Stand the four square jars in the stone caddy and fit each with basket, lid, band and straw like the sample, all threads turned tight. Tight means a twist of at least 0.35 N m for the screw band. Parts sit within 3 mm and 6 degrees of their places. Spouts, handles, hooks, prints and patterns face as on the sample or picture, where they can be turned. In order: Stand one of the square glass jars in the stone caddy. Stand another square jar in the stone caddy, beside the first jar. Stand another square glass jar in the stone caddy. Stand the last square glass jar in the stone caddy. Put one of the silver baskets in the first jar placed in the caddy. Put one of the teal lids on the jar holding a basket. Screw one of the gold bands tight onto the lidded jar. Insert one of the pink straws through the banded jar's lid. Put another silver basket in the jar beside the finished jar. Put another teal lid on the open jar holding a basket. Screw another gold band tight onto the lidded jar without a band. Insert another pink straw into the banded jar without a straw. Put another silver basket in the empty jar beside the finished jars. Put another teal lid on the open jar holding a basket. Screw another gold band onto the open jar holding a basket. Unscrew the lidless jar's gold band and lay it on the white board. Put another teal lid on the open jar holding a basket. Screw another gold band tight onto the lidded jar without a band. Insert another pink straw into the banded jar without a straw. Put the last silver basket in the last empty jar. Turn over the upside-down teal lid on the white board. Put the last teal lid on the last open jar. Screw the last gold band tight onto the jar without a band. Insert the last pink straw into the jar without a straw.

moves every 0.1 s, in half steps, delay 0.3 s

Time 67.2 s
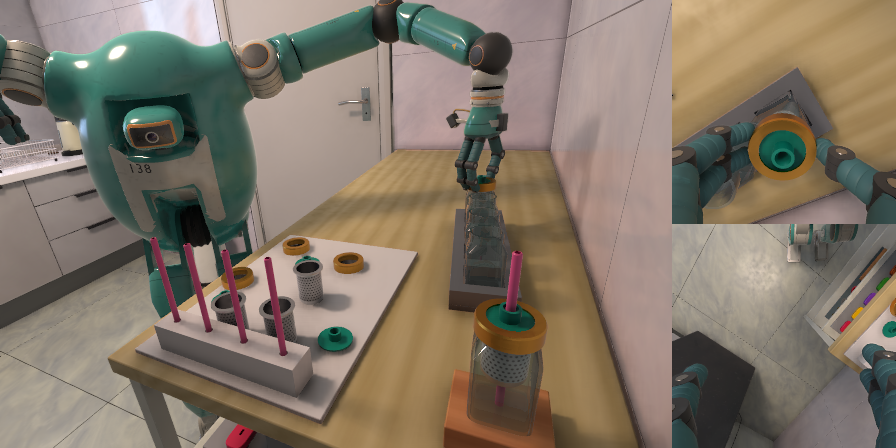C522 R371510373500600500597500524126t500425646i512574647m488574647e300448398 L567556432499600500591501541048t500532645i512468646m488467646e532474493

L498500501501612502500
L498502501501610502500
L498502501501608502500
L498502501500596500500
L498502501500582500500
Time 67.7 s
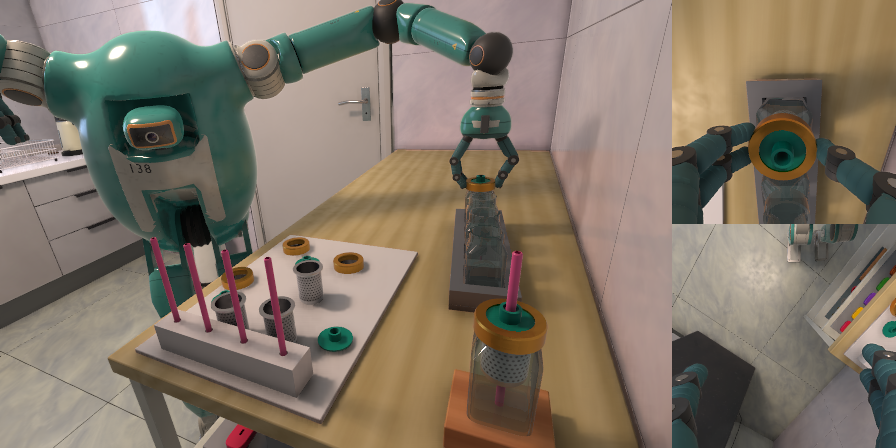C522 R371510373500600500597500524126t500425646i512574647m488574647e300448398 L567556432499600500582501443048t500532645i512468646m488467646e532474493

L498500501501570502500
L498502501501566502500
L499502503500564500500
L500500500500478500500
hold
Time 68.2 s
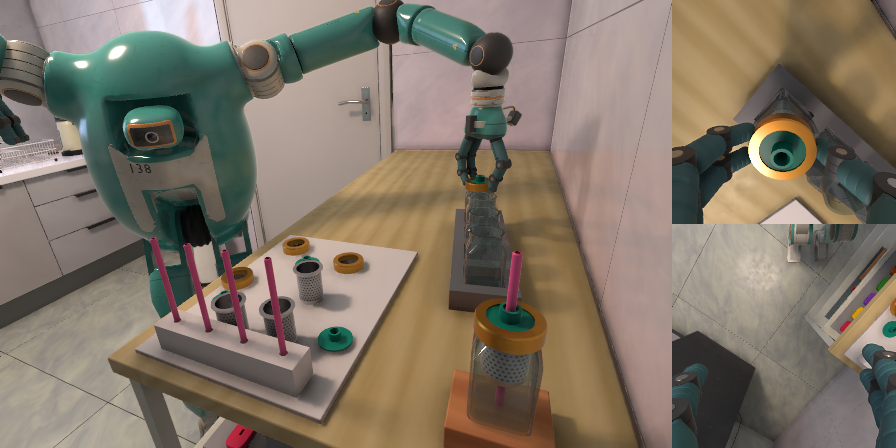C522 R371510373500600500597500524126t500425646i512574647m488574647e300448398 L567556432499600500522500402048t500533645i512468646m488467646e532475493

hold
hold
hold
L498500501500512500500
L498500501500524500500
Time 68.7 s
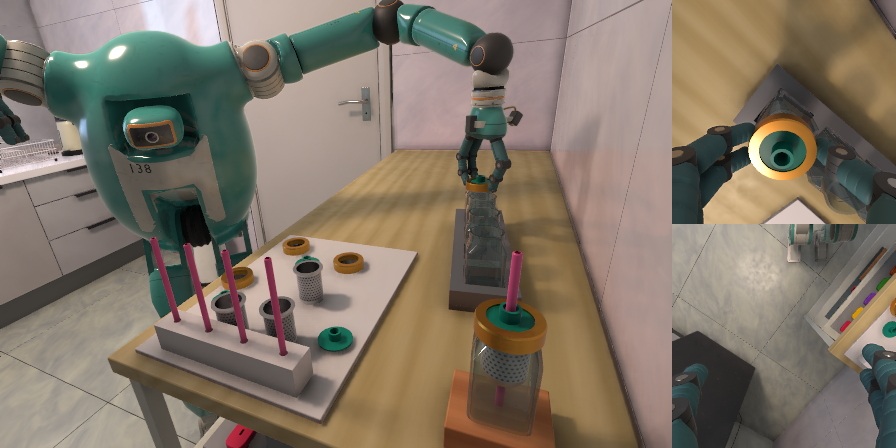C522 R371510373500600500597500524126t500425646i512574647m488574647e300448398 L567556432499600500530500405048t500533645i512469646m488467647e532475493

L498500501500528500500
L501500502500530500500
L501500502500530500500
L500500500500530500500
L500500500500498500500
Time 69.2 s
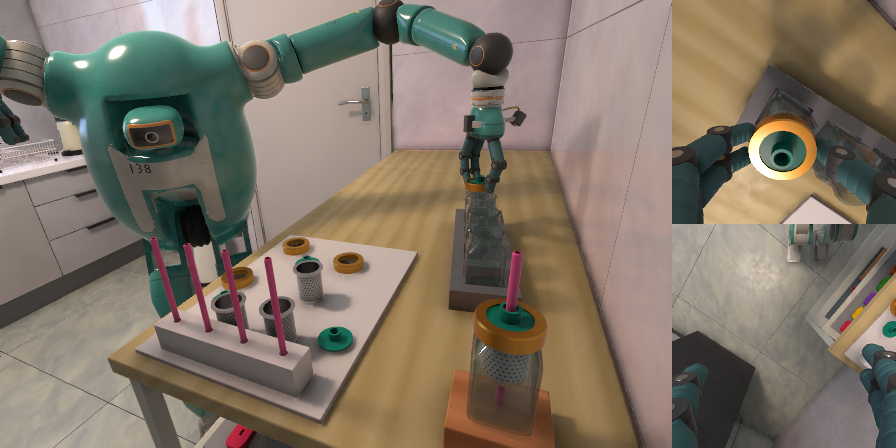C522 R371510373500600500597500524126t500425646i512574647m488574647e300448398 L567556432499600500511500401048t500533645i512469646m488467647e532475493

L498500501500488500500
hold
L500500500
hold
hold
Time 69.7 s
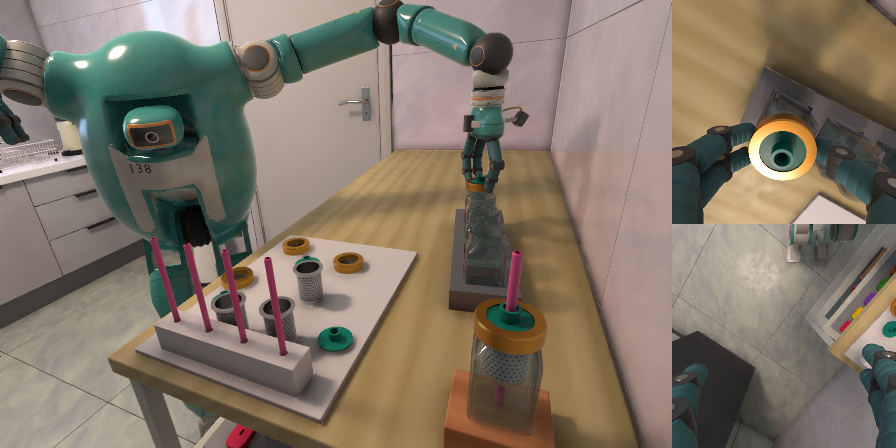C522 R371510373500600500597500524126t500425646i512574647m488574647e300448398 L567556432499600500507500400048t500533645i512469646m488467647e532475493

L500500500500500500500t500475492i500520495m500520495
Lt500488497i500509498m500509498
Lt500501500i500499500m500499500
L500496500t500502500i500498500m500498500
L498478501500502500500t500502500i500497500m500497500
L500462500t500503500i500497500m500497500
L500468500t500503500i500497500m500497500
Li500497500
hold
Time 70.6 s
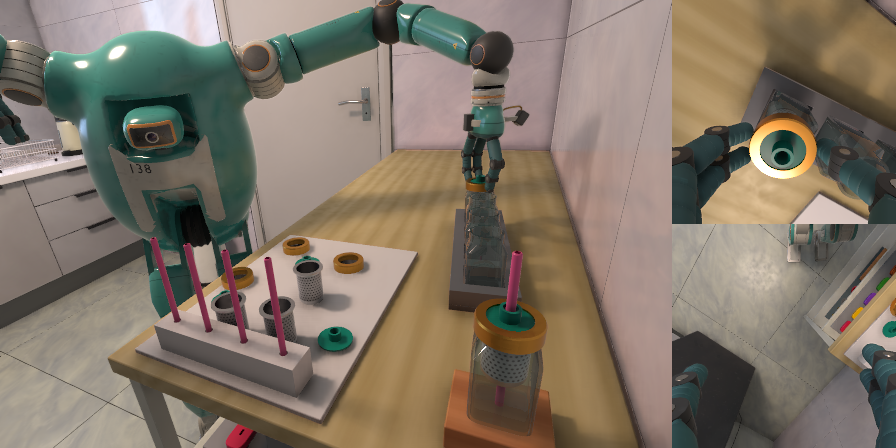C522 R371510373500600500597500524126t500425646i512574647m488574647e300448398 L567553432499600500506500400054t500536645i512466646m488464647e532473494

hold
L487482492t500496500i500504500m500504500
L470464478t500488500i500512500m500512500
L443456460m500512500
L419462444t500488500i500512500m500512500
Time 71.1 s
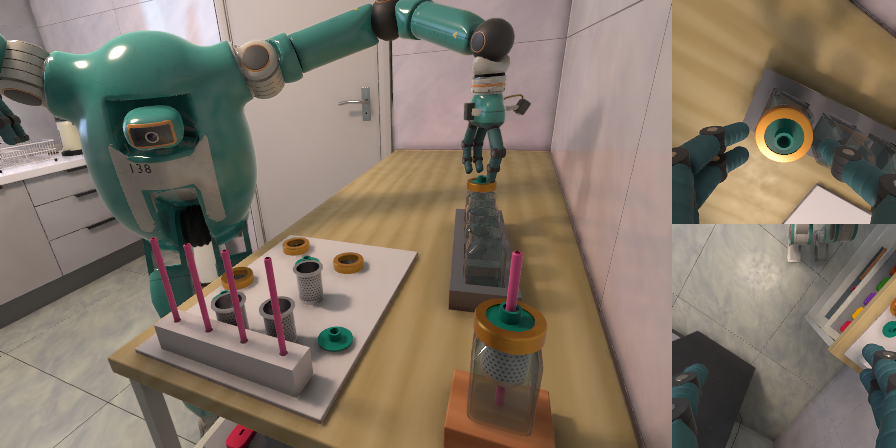C522 R371510373500600500597500524126t500425646i512574647m488574647e300448398 L567550432499600500506500400059t500538645i512463646m488462647e532472494

L402470433t500497500i500502500m500503500
L396476427t500489497i500509498m500509498
L394482425t500499500i500501500m500502500
L394484425t500490497i500508498m500509498
L394488425t500502502i500500501m500500501
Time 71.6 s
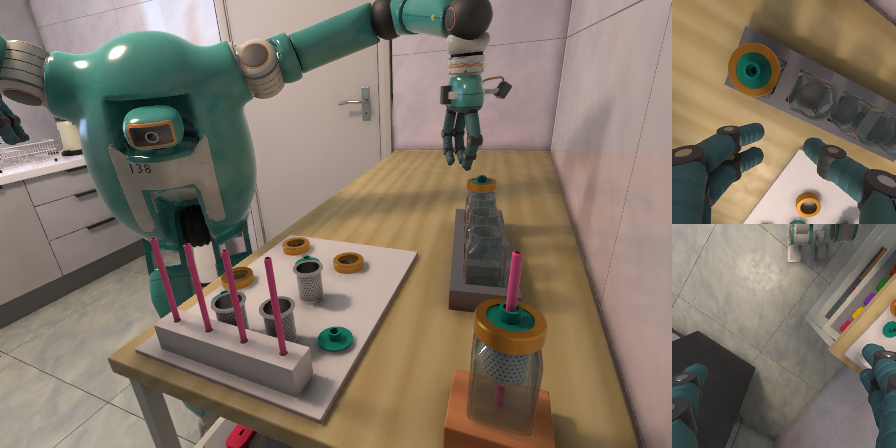C522 R371510373500600500597500524126t500425646i512574647m488574647e300448398 L548540419500600500506500400032t500525645i512476646m488475647e533475489

L393490423t500494499i500505499m500505499e497540415
L393492423t500504502i500498501m500497501e489538403
L391490424e480536399
L392494426m500497501e472532395
L394488425
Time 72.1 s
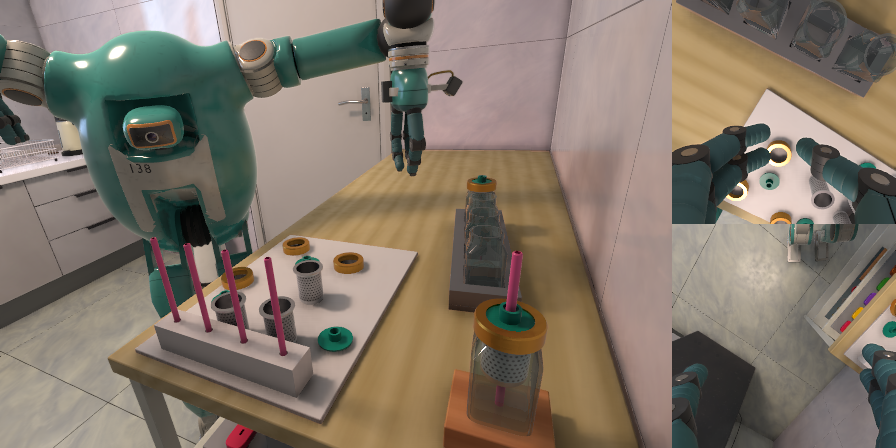C522 R371510373500600500597500524126t500425646i512574647m488574647e301447398 L519536398500600500506500400019t500518644i512482645m488482646e533487468

L392496426
L393488423e443500401
L394494425e436488405
L394496425e426490408
L392500426
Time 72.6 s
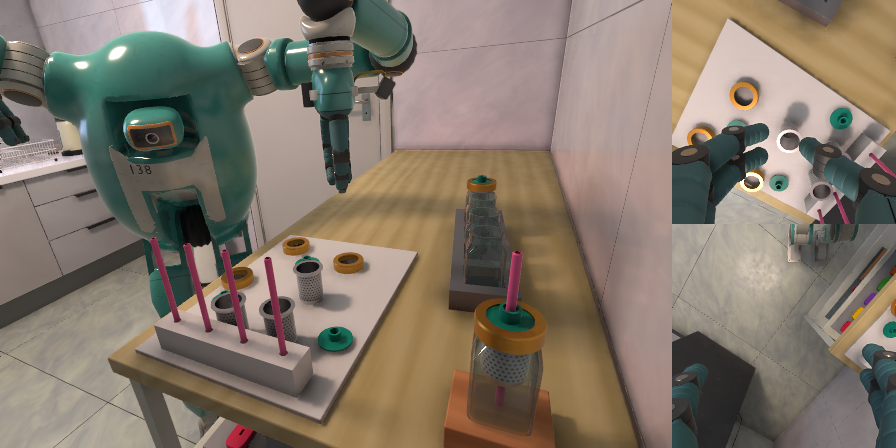C522 R371510373500600500597500523126t500425646i512574647m488574647e300448398 L490534378500600500506500400025t500522645i512479646m488479647e522492439

L394498425
L402504431
L413508440
L435516456
L459522471
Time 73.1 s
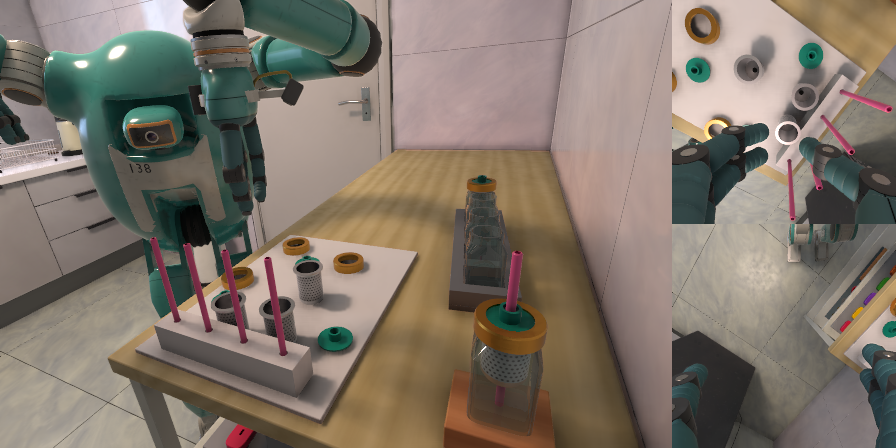C522 R371510373500600500597500524126t500425646i512574647m488574647e301448398 L462533358500600501506501400025t500522646i512479646m488479647e499491416

L480514485
L494504496
hold
hold
L500518500t500495500i500504500m500505500
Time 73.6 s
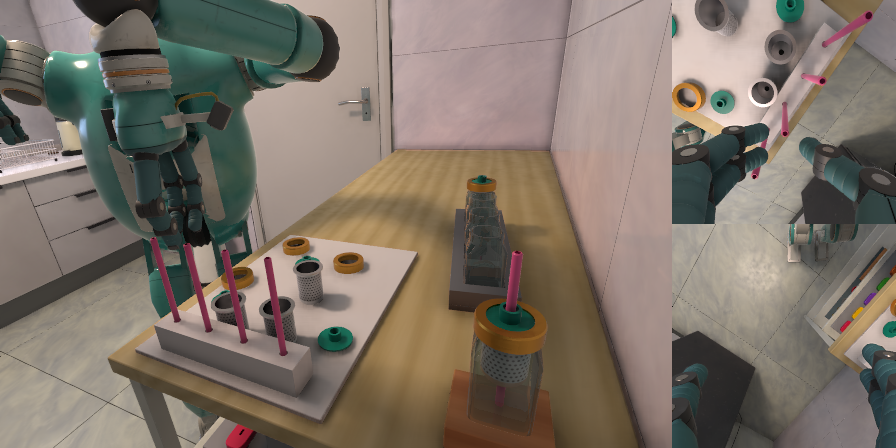C522 R371510373500600500597500524126t500425646i512574647m488574647e300448398 L449537349500600501506501400026t500522646i512479646m488479647e488491410

L500534500
L500542500t500495500i500504500m500505500
L500536500t500495500i500504500m500505500
L500526500t500495500i500504500m500505500
L500516500t500495500i500504500m500505500
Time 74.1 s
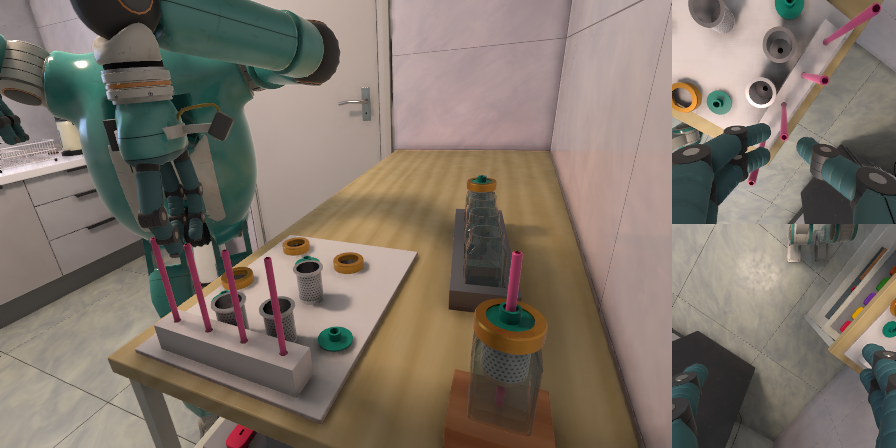C522 R371510373500600500597500524126t500425646i512574647m488574647e300448398 L449542349500600500506500400018t500518646i512482646m488483647e489494411

Lt500495500i500504500m500506500
Lt500495500i500504500m500506500
L500500500t500495500i500504500m500506500
Lt500496500i500504500m500505500
Lt500499499i500501499m500501499
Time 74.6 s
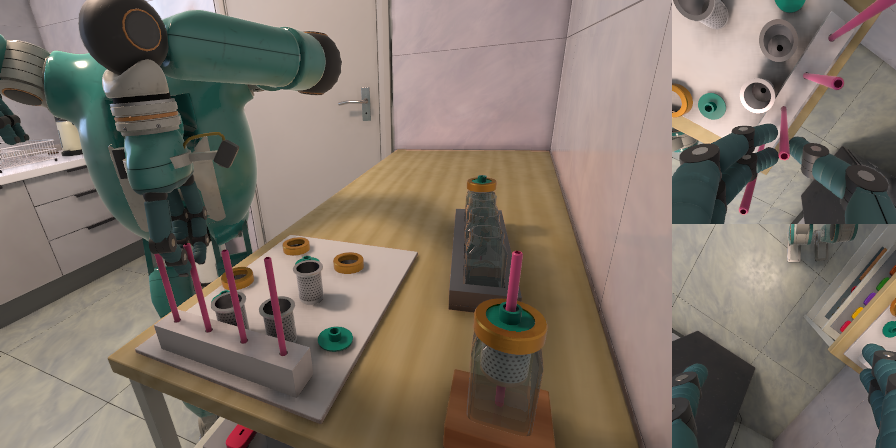C522 R371510373500600500597500524126t500425646i512574647m488574647e300448398 L449547349500600500506500400005t500510646i512488646m488490647e489497411

Lt500496497i500503498m500502498
Lt500494497i500505498m500503498
hold
L500496500
L500474500i500506498m500502499
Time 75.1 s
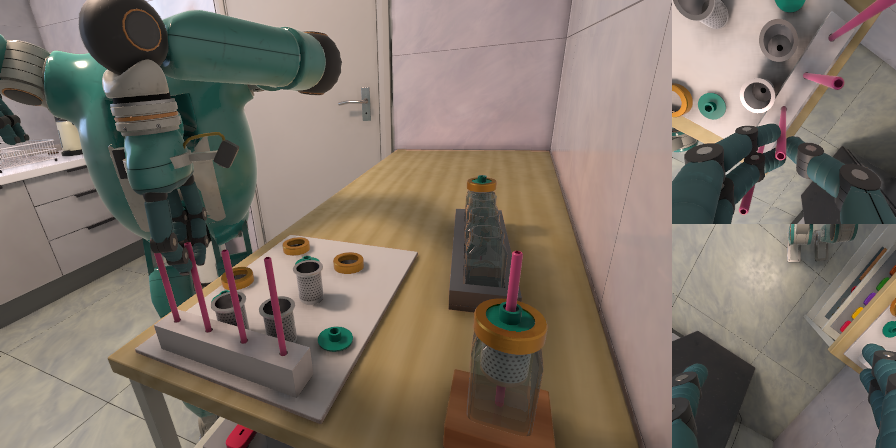C522 R371510373500600500597500524126t500425646i512574647m488574647e300448398 L449547349500600500506500400000t500507645i512489646m488495646e489497411

L500448500
L500416500
L507396502
L534394508e514428510
L566410514502500499500e536422526
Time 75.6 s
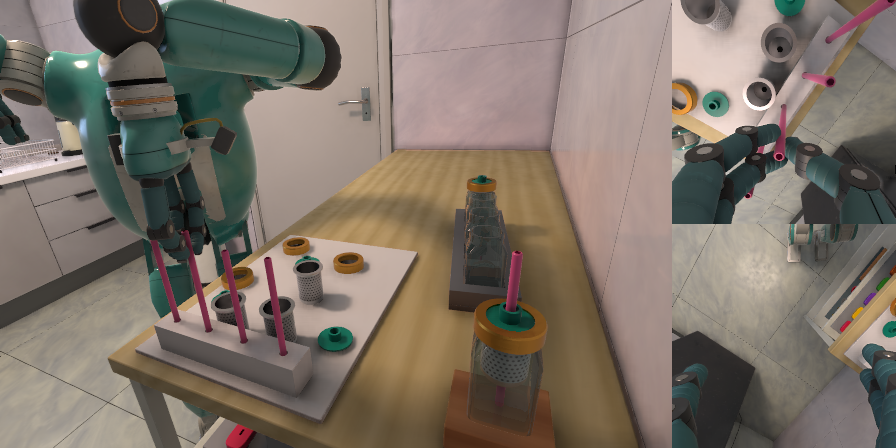C522 R371510373500600500597500524126t500425646i512574647m488574647e300448398 L449539349500600500506500400000t500506645i512489646m488496645e488491410

L597438525e557444540
L613466537502500499500e572466552
L620484547504500499500e577476563
L617494555e577488568
L613498562
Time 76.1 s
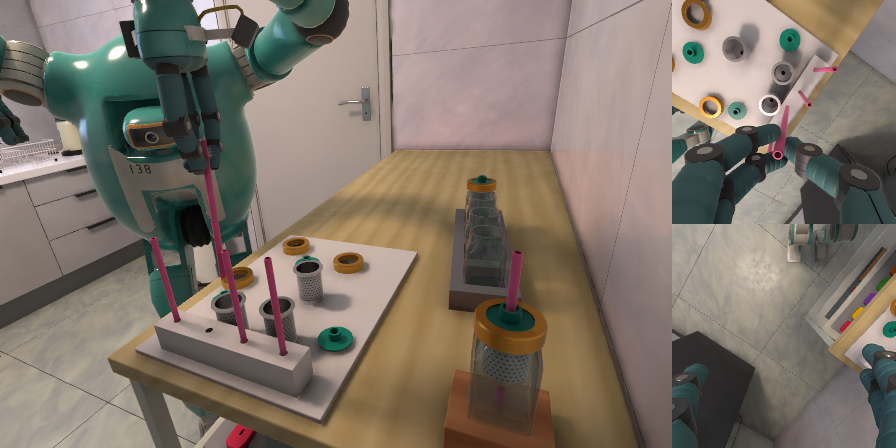C522 R371510373500600500597500524126t500425646i512574647m488574647e300448398 L465516353500600501506501400000t500506645i512489646m488496645e500475419

L608498568501500497500
L606496573503500497500
L603496578
L600498581504500499500
L597496584
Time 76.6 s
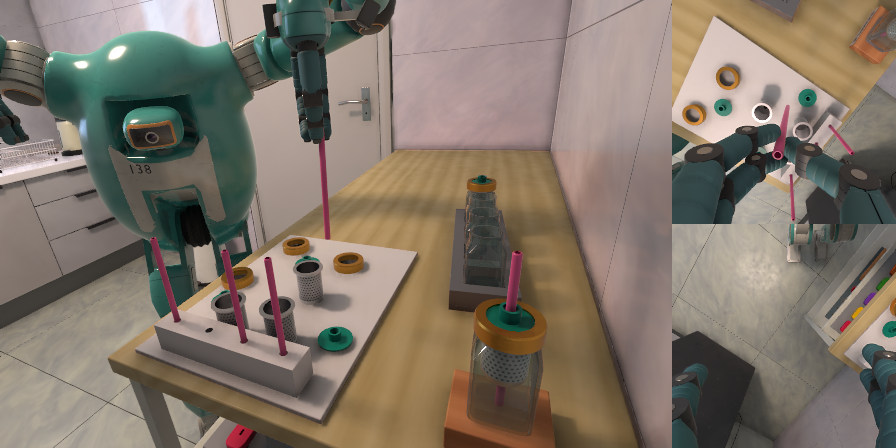C522 R371510373500600500597500524126t500425646i512574647m488574647e300448398 L496515370502600502506502400000t500506645i512489646m488496645e519474439

L594496587
L594496589504500499500
L594498589
L592498588
L589498587501500497500
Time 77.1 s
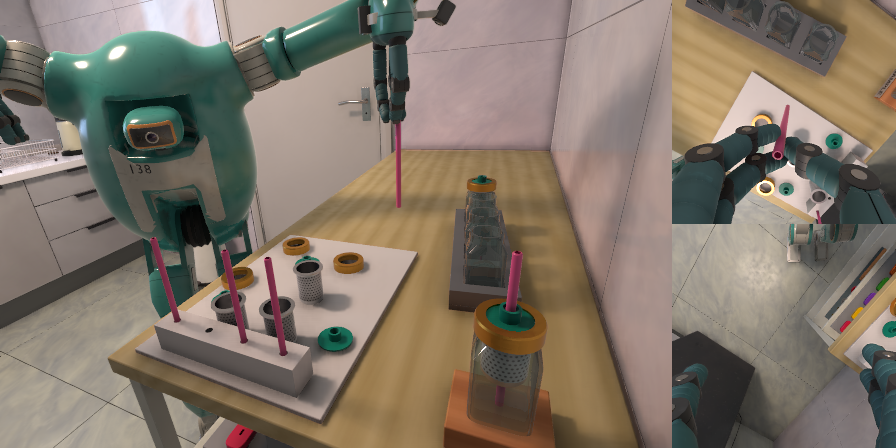C522 R371510373500600500597500524126t500425646i512574647m488574647e300448398 L522514392502600504506504400000t500506645i512489646m488496645e530472464

L586498583
L581500575504500499500
L576500566
L567502556
L558502548501500497500
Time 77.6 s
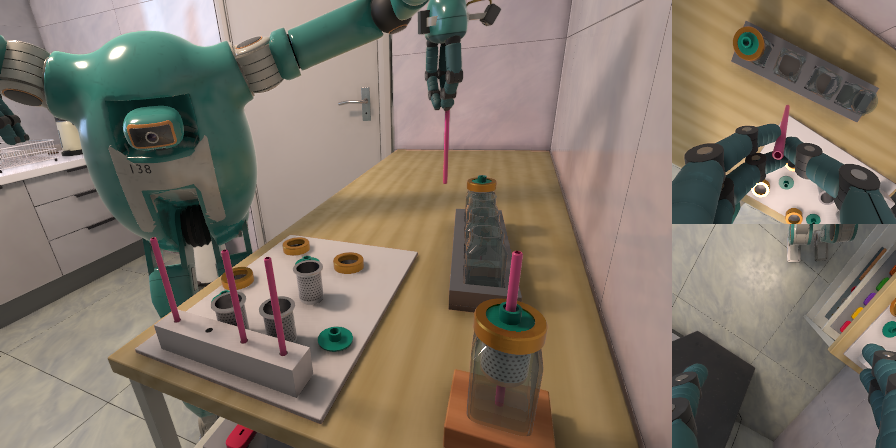C522 R371510373500600500597500524126t500425646i512574647m488574647e300448398 L546513416503600506506506400000t500506645i512489646m488496645e531469485

L551504540
L542506533
L533508523
L525508517
L513504508
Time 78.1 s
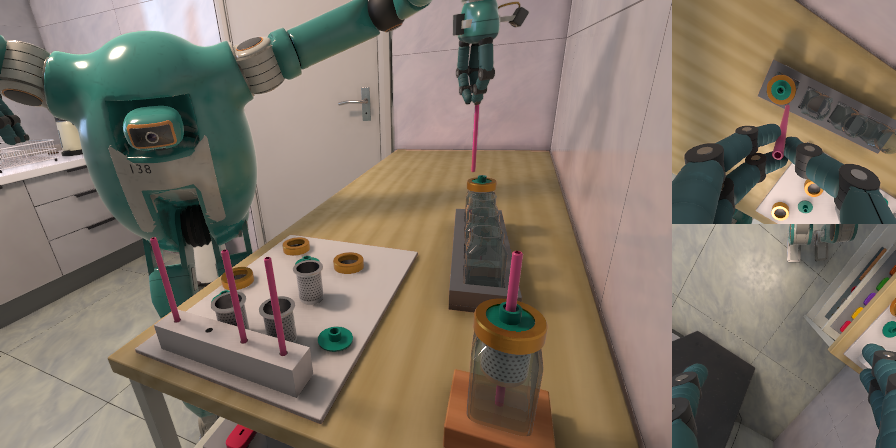C522 R371510373500600500597500524126t500425646i512574647m488574647e300448398 L562514429504600507506507400000t500506645i512489646m488496645e531468493

L503502503
hold
Lt500497498i500507497
hold
L499504496
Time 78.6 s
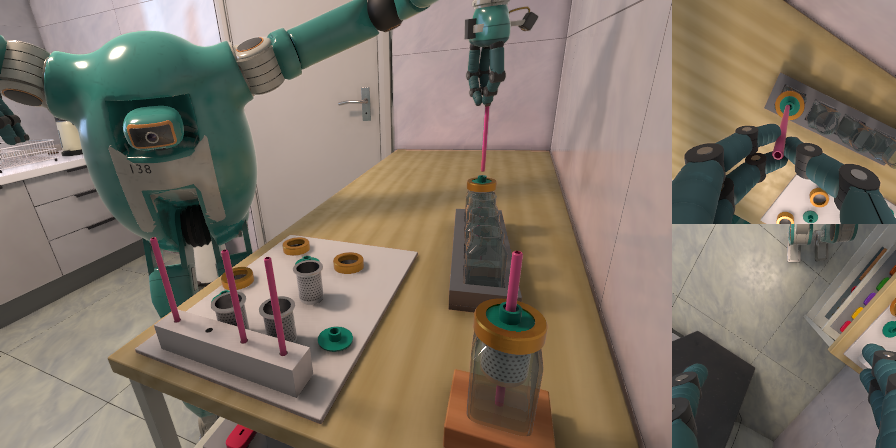C522 R371510373500600500597500524126t500425646i512574647m488574647e300448398 L566516432504600507506507400000t500506645i512489646m488496645e530468493

L500510494501500502500
L501516496
L499518498
L500524500
L500532500
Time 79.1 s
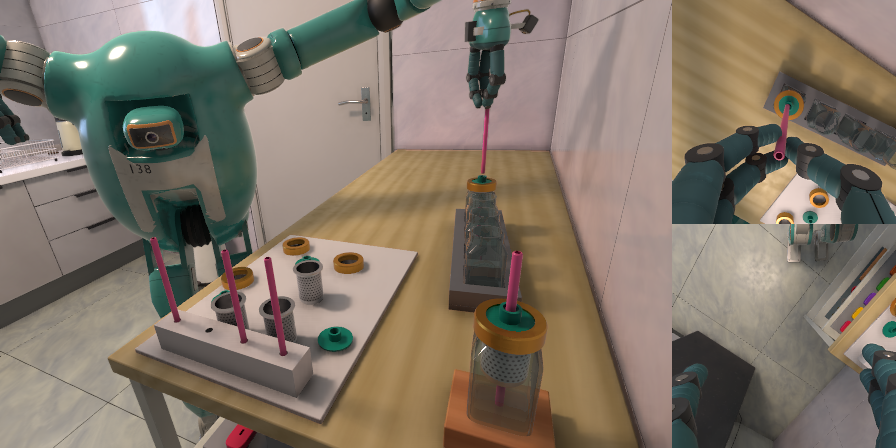C522 R371510373500600500597500524126t500425646i512574647m488574647e300448398 L566517431503600508506507400000t500507645i512490646m488497645e531468493

L500544500
L500554500
L500560500
L500560500
L500560500
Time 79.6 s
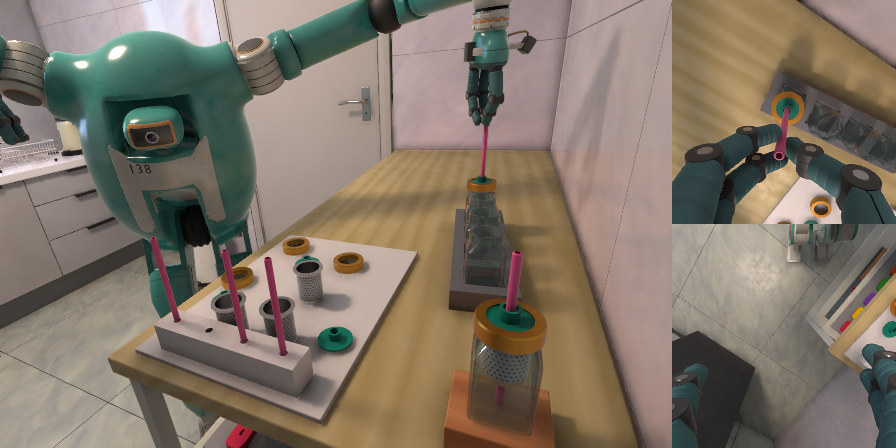C522 R371510373500600500597500524126t500425646i512574647m488574647e300448398 L566528431503600508506508400000t500507645i512490646m488497645e531469493

L500558500
L500544500
L500528500
L500516500
L500510500
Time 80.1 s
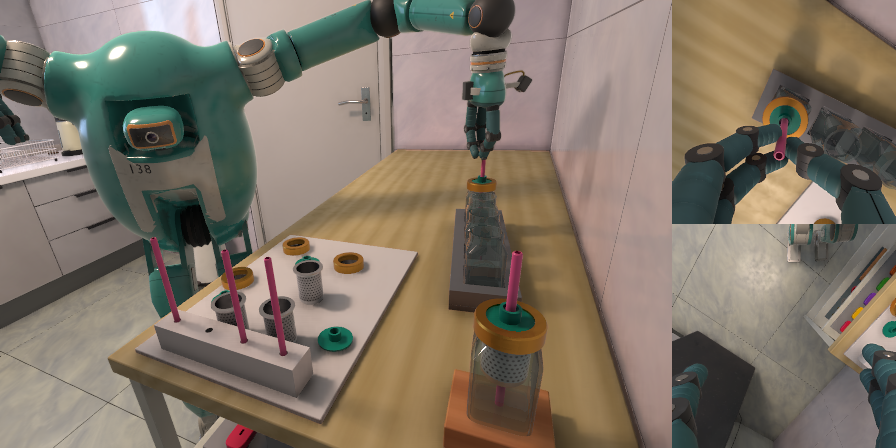C522 R371510373500600500597500524126t500425646i512574647m488574647e300448398 L566543431503600508506507400000t500507645i512490646m488497645e532471492

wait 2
L500500500
hold
Lt500497499i500505498
L500500500500498500500t500499500i500502500m500501500
Lt500501500i500499500m500499500
Lt500502500i500498500m500497500
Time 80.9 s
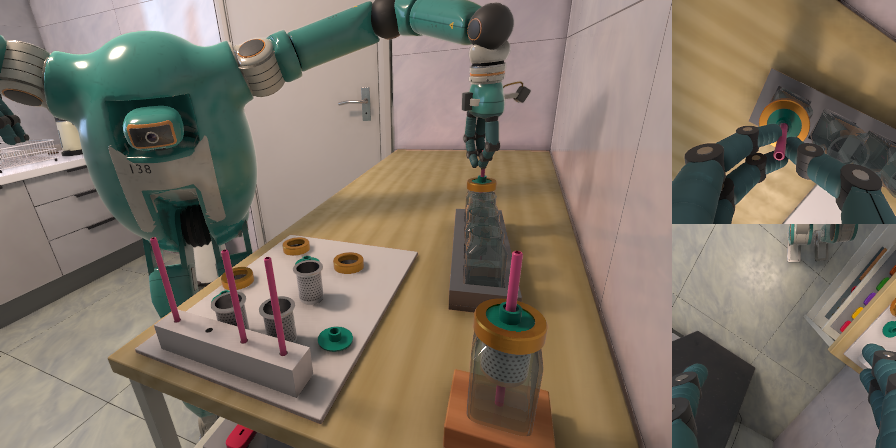C522 R371510373500600500597500524126t500425646i512574647m488574647e300448398 L566545431503600507506507400000t500507645i512490646m488497645e532472492

L500496500t500503500i500497500m500496500
L500474500t500504500i500496500m500495500
L497450497t500513500i500488500m500485501
L477430487498500501500t500520500i500480500m500477501
L453428473t500525500i500476500m500473501
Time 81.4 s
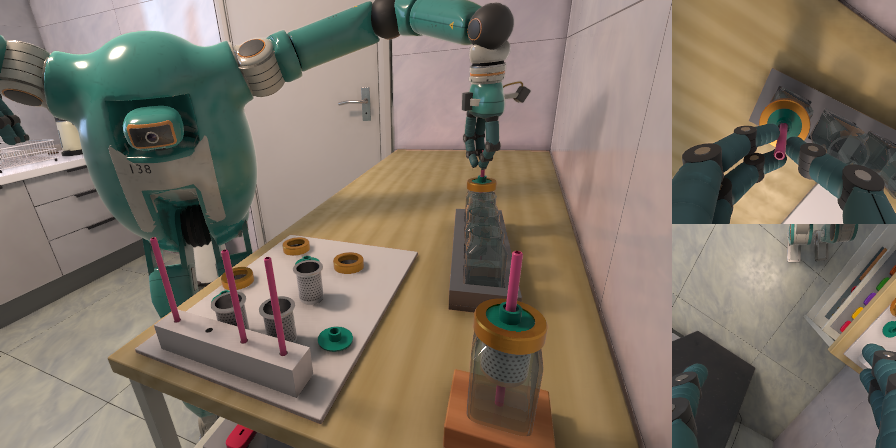C522 R371510373500600500597500524126t500425646i512574647m488574647e300448398 L566545431503600508507507401003t500510645i512487646m488494645e532472492

L424456453i500484500m500480501
L402496437499502503500i500492500
L394526433t500504500
L394538433497500503500e505512456
L395544435
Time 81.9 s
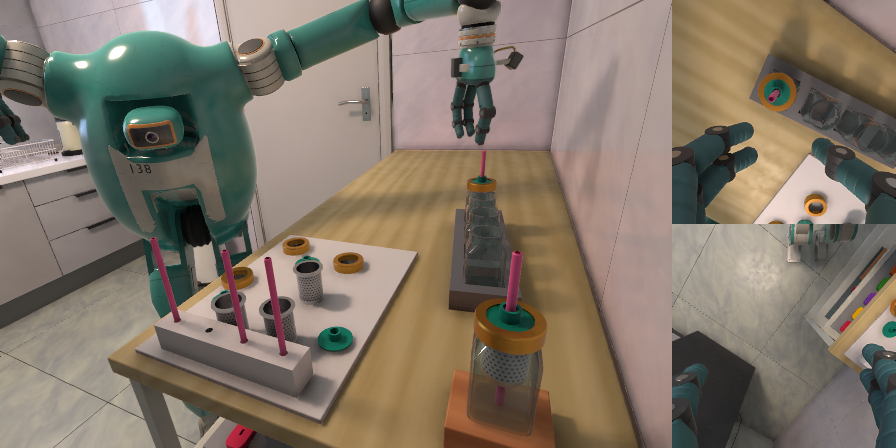C522 R371510373500600500597500524126t500425646i512574647m488574647e300448398 L554530424503600507507506400055t500537645i512463647m488465647e531471490

L395542435496500501500
L395548437
L397546437496500501500
L397546435
L397546435497500503500e485534415
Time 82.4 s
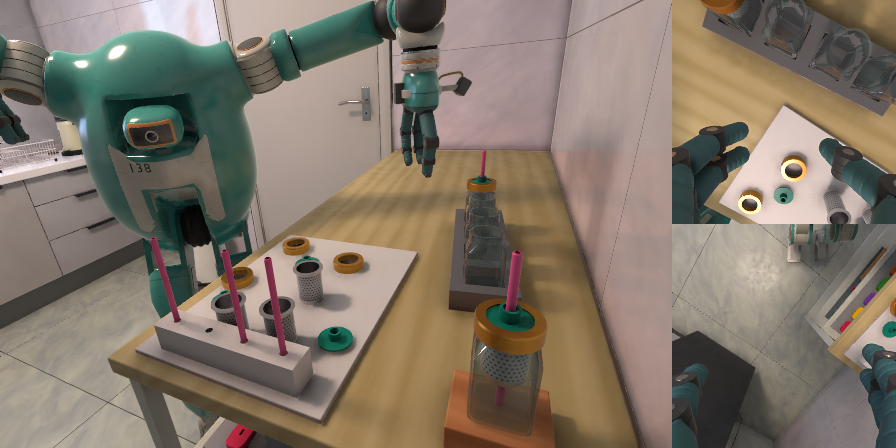C522 R371510373500600500597500524126t500425646i512574647m488574647e301448398 L525541406502600505506504400059t500539645i512462647m488463647e533476475

L397546437e478532413
L400546438496498501500
L408546444
L418542449496500501500
L440536463
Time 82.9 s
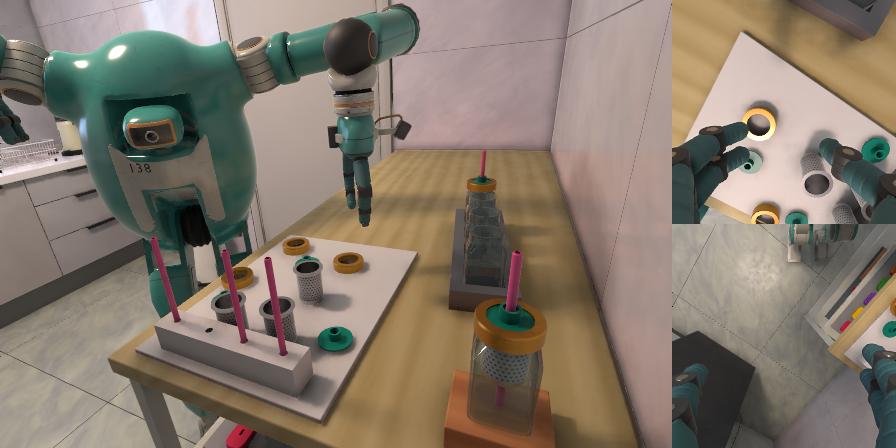C522 R371510373500600500597500524126t500425646i512574647m488574647e301448398 L498553389501600503506502400059t500539645i512462647m488463647e528486452

L460530475
L481516487
L493506498
hold
hold
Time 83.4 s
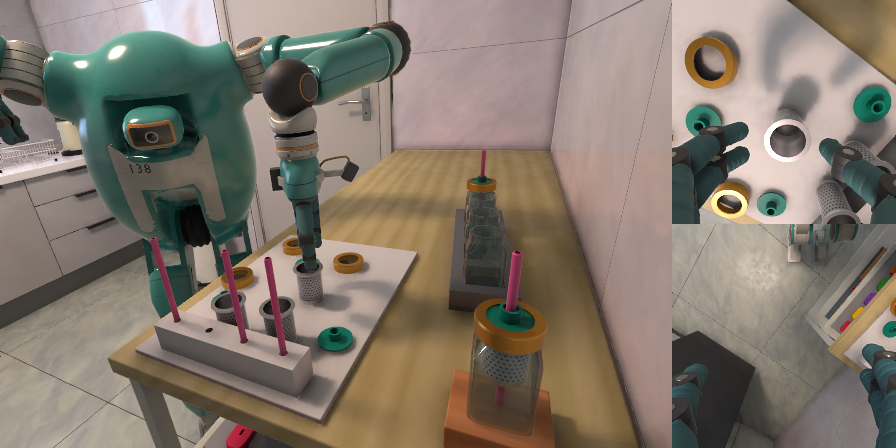C522 R371510373500600500597500524126t500425646i512574647m488574647e300448398 L481563378500600501507501400059t500539645i512462647m488463647e521493439

L502518499t500496500i500504500m500504500
L502534499501500502500t500495500i500505500m500505500
L500532500t500495500i500505500m500505500
L499518498t500495500i500505500m500505500
L500508500t500495500i500505500m500505500
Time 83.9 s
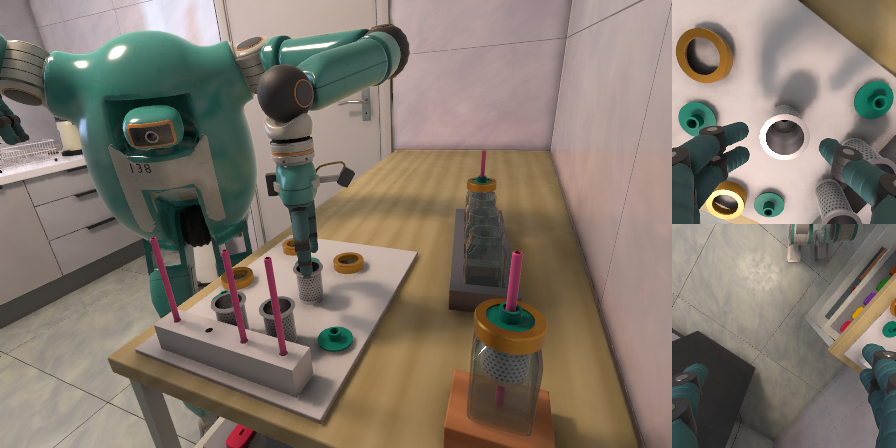C522 R371510373500600500597500524126t500425646i512574647m488574647e300448398 L481566378500600501507501400056t500537645i512464647m488464647e521495439

Lt500495500i500505500m500506500
L500500500t500495500i500505500m500506500
Lt500495500i500505500m500506500
Lt500495500i500505500m500506500
Lt500498500i500505500m500501500
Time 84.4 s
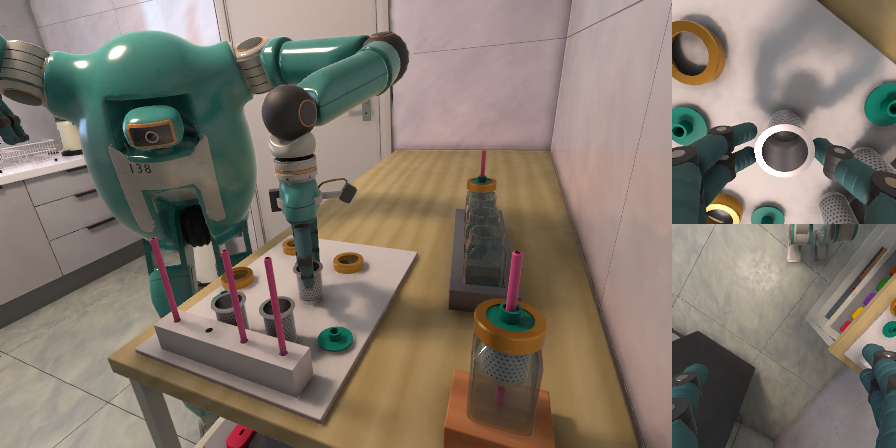C522 R371510373500600500597500524126t500425646i512574647m488574647e300448398 L481569378500600501507501400041t500530645i512471647m488472647e521496439

Lt500501500i500505500
Lt500497499i500502499m500504499
Lt500492498i500504498m500507498
Lt500493499i500502499m500505499
L503498501t500493498i500504499m500505498
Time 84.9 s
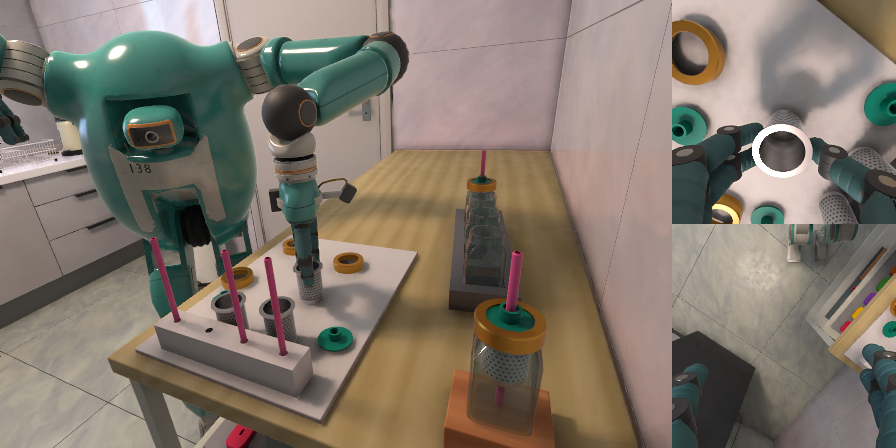C522 R371510373500600500597500524126t500425646i512574647m488574647e300448398 L481569378500600501507501400035t500528646i512476647m488475647e521496439

L513486506
L529470512500496500500
L554460523500492500500m500506499
L578456533502488499500
L593456541502484499500
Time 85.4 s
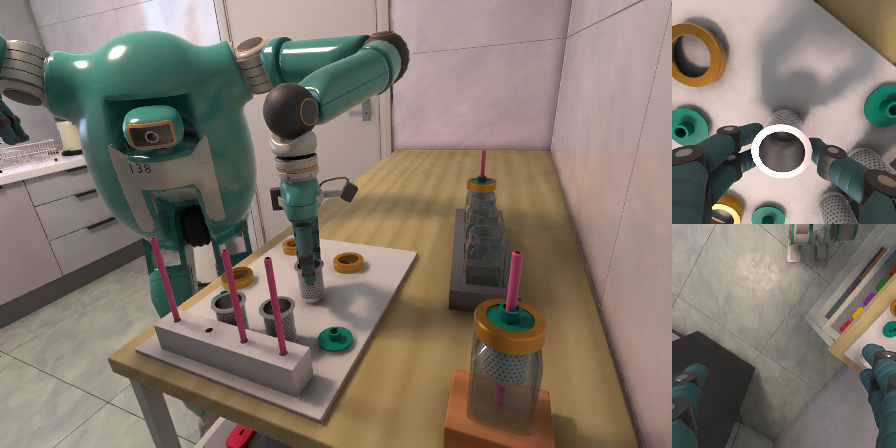C522 R371510373500600500597500524126t500425646i512574647m488574647e300448398 L483567379500600501507501400033t500525645i512475647m488476647e523494441

L598456544503484501500
L603456544503484501500e523458570
L605454544502484499500
L605454544502482499500
L603460546503482501500
